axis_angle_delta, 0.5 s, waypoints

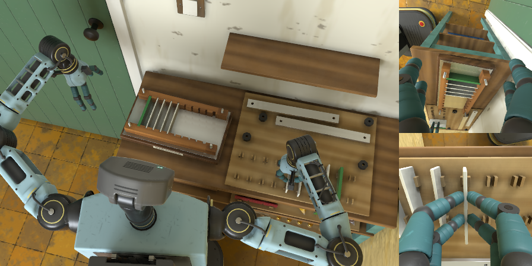R 289 -415 54, 0 -1 -100, 18 98 -1, 0, tips 19 -8 130, 19 8 131, -19 9 131, -19 -8 131. L 512 245 185, -1 -24 -97, 100 -1 0, 112, tips 19 66 131, 19 -66 131, -19 -66 131, -19 66 131. Base. Camera -209 -183 1409, 43 5 -90, 5 -100 -3

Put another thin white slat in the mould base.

right position: 3.4 7.2 5.6; rotation: 0.79 0.40 -0.46 0.5; gripper: 0.0; thumb: 0.0 0.7 -0.3; index: 0.0 -1.3 -0.6; middle: 0.0 -1.4 -0.6; ring: 0.0 1.4 -0.7
left position: 0.0 0.1 0.0; rotation: 0.03 -0.52 -0.85 0.4
base: 0.0 0.0 0.0
